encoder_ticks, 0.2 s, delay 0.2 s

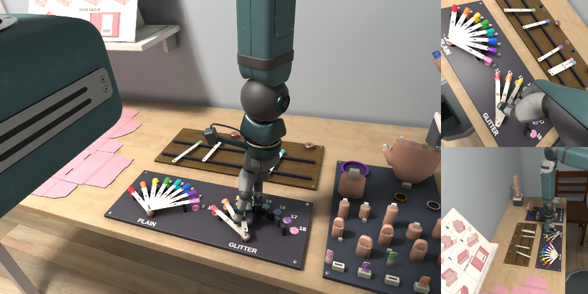R joints 25 71 111 2 -39, 333 -139 833, -64 -12 -76, 74 20 -64, 0, tips 43 45 120, 20 46 120, 5 40 63. Torso joints 863. Base. Camera -45 -256 1273, 76 33 -56, 34 -93 -9
2335,2858,3308,2071,1608,0,43,45,120,20,46,120,5,40,63,863,0,0,2048

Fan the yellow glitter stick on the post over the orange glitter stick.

2337,2868,3298,2072,1612,0,42,45,120,21,46,120,5,40,63,863,0,0,2048
